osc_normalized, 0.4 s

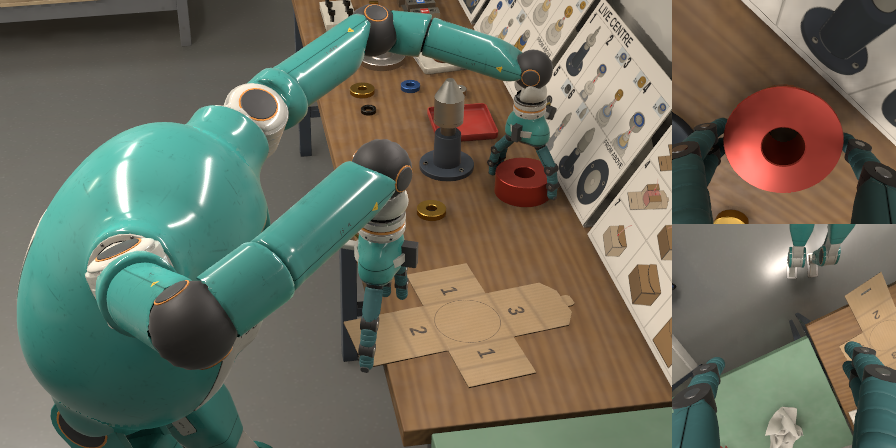R 394 -194 267, 0 0 -100, 0 100 0, 126, tips 0 -75 146, 12 74 147, -12 74 147. L 492 565 31, 1 0 -100, 87 -50 0, 117, tips 0 68 146, 12 -67 147, -12 -67 147. Base. Camera 659 -1282 1206, -23 79 -57, 96 27 -2

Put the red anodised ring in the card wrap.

[0.000, 0.000, 0.000, 0.000, 0.000, 0.000, -1.00, 0.000, 0.000, 0.000, 0.000, 0.000, 0.000, 0.000, 0.000, 0.000, 0.000, 0.000, 0.000, 0.000, 0.000, 0.000, -0.40, 0.000, -0.129, 0.012, 0.000, 0.108, 0.015, 0.000, 0.104, 0.015, 0.000, 0.000, 0.000]
